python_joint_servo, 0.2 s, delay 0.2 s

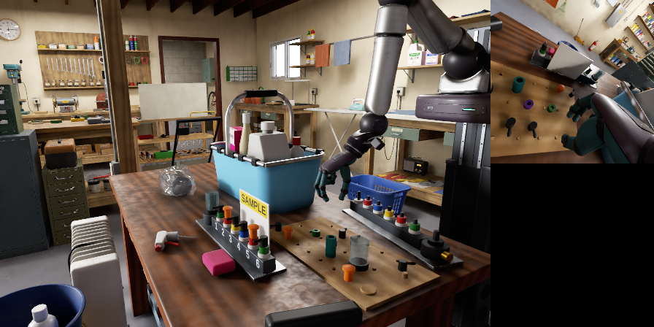R joints 2 61 -3 112 23 -30 -1, 518 -61 114, 0 0 -100, 90 -43 0, 31, tips 15 24 125, 24 70 125, 6 70 126, -9 40 65, -21 39 59. Torso joints 846. Base. Camera 1165 652 435, -44 -87 -22, -89 45 -3
arm.servo_j([0.036, 1.068, -0.044, 1.953, 0.406, -0.518, -0.023])
arm.gripper.move(0.031)
arm.move_thumb(0.015, 0.024, 0.125)
arm.move_index(0.024, 0.070, 0.125)
arm.move_middle(0.006, 0.070, 0.126)
arm.move_ring(-0.009, 0.040, 0.065)
arm.move_little(-0.021, 0.039, 0.059)
torso.move(0.846)
base.move(0.000, 0.000, 0.000)

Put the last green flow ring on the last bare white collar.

arm.servo_j([0.006, 1.145, -0.072, 1.733, 0.411, -0.374, -0.078])
arm.move_thumb(0.015, 0.023, 0.125)
arm.move_index(0.024, 0.071, 0.125)
arm.move_middle(0.006, 0.071, 0.126)
